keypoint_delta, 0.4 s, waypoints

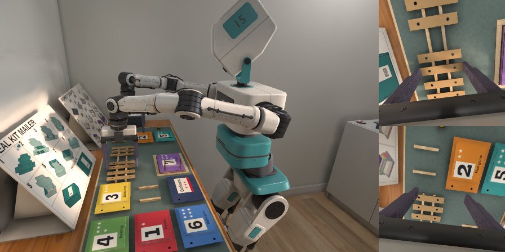R -284 415 1033, 0 100 0, 97 0 24, 117. L -265 475 802, -1 100 0, 97 1 24, 105. Base. Camera 505, 1 35 94, 100 -3 0

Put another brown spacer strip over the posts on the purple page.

R500500501500500498500500498 L502493501495498499507500501 B500500500
